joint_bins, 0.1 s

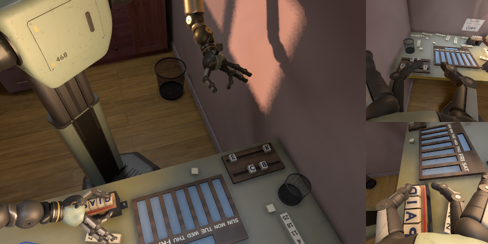R joints -33 41 9 114 -50 0 115, 365 -226 109, 45 68 -58, 80 -59 -7, 40, tips 0 -41 145, 23 103 128, 0 16 147, -23 103 128. L joints -1 100 -61 124 37 10 154, 448 336 281, 78 -54 -31, -57 -82 -1, 38, tips 0 39 145, 23 -103 128, 0 -17 147, -23 -103 128. Torso joints 934. Base. Camera 743 -308 974, -36 48 -80, 80 60 0

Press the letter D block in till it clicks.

128 128 128 128 128 128 128 48 128 130 127 128 128 128 128 128 128 128 128 128 128 128 128 128 128 128 128 77 128 128 128 128 128 128 128 128 128 128 128 128 128 128 128 128
